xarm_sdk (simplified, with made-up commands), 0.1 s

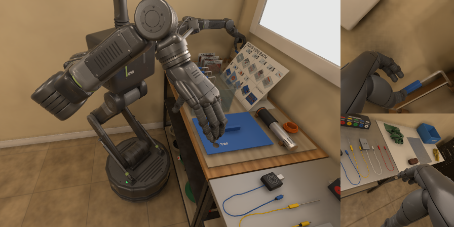R 568 -264 428, 0 0 -100, 100 0 0, 96, tips 15 -12 123, 21 106 124, 4 106 125, -13 107 122, -28 104 102. L 266 905 176, 11 13 -99, -63 -76 -17, 22, tips 15 -28 124, 24 -65 125, 6 -65 125, -10 -40 66, -21 -39 60. Base. Camera 707 -553 719, -45 60 -66, 78 62 4
right.set_servo_cartesian([568.4, -264.1, 428.2, -179.8, 0.2, 90.0])
right.set_gripper_position(850)
right.move_thumb(15.0, -12.0, 123.1)
right.move_index(21.1, 105.6, 124.2)
right.move_middle(4.0, 106.3, 125.3)
right.move_ring(-12.5, 106.7, 121.6)
right.move_little(-28.1, 104.4, 102.2)
left.set_servo_cartesian([266.0, 904.5, 176.1, -170.3, 0.0, -39.9])
left.set_gripper_position(197)
left.move_thumb(15.3, -28.0, 124.4)
left.move_index(24.0, -65.4, 125.4)
left.move_middle(6.5, -65.2, 125.2)
left.move_ring(-9.7, -40.1, 65.9)
left.move_little(-21.1, -38.9, 59.5)
base.move(0.0, 0.0, 0.0)

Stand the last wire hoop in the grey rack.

right.set_servo_cartesian([568.6, -264.2, 428.1, -179.8, 0.3, 90.0])
left.set_servo_cartesian([265.5, 904.6, 167.5, -170.3, 0.0, -39.9])
left.set_gripper_position(198)
left.move_thumb(15.4, -27.9, 124.4)
left.move_index(24.0, -65.5, 125.3)
left.move_middle(6.5, -65.2, 125.1)
left.move_ring(-9.7, -40.2, 65.6)
left.move_little(-20.9, -38.8, 59.5)
base.move(0.1, -0.1, 0.0)
